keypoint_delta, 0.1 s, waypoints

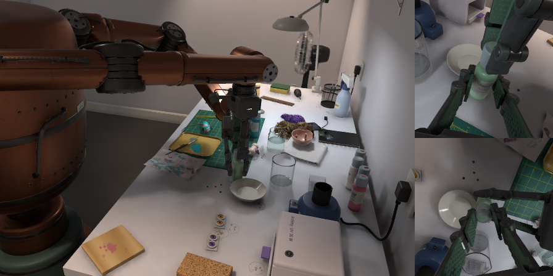R 106 508 887, 0 100 0, -29 0 96, 28. L 105 576 888, 0 50 -87, -100 0 0, 32. Camera 628, 1 47 88, 100 -2 0

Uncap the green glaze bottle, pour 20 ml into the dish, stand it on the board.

R500493500492501525509501471 L500501501532499500468499500
